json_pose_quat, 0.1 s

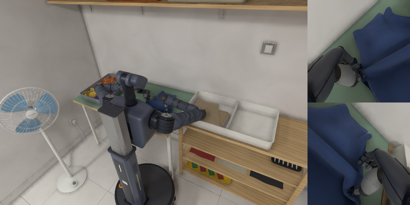R 509 12 783, 1 0 -100, 99 12 1, 62, tips 15 8 124, 21 85 125, 4 85 125, -13 86 122, -28 88 109. L 506 232 821, 2 0 -100, -100 1 -2, 0, tips 15 -36 124, 21 -50 126, 5 -49 126, -13 -47 122, -27 -49 109. Base. Camera -640 -687 1880, 64 48 -60, 54 -84 -9
{"right": {"position": [0.509, 0.012, 0.783], "rotation": [0.002, 0.662, 0.750, 0.004], "gripper": 0.062, "thumb": [0.015, 0.008, 0.124], "index": [0.021, 0.085, 0.125], "middle": [0.004, 0.085, 0.125], "ring": [-0.013, 0.086, 0.122], "little": [-0.028, 0.088, 0.109]}, "left": {"position": [0.506, 0.232, 0.821], "rotation": [0.007, -0.702, 0.712, -0.007], "gripper": 0.000, "thumb": [0.015, -0.036, 0.124], "index": [0.021, -0.050, 0.126], "middle": [0.005, -0.049, 0.126], "ring": [-0.013, -0.047, 0.122], "little": [-0.027, -0.049, 0.109]}, "base": [0.000, 0.000, 0.000]}

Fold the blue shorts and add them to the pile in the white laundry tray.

{"right": {"position": [0.509, 0.012, 0.782], "thumb": [0.015, 0.009, 0.124], "little": [-0.027, 0.088, 0.109]}, "left": {"thumb": [0.017, -0.056, 0.117], "index": [0.020, -0.036, 0.120], "middle": [0.005, -0.043, 0.123], "ring": [-0.013, -0.048, 0.122]}}
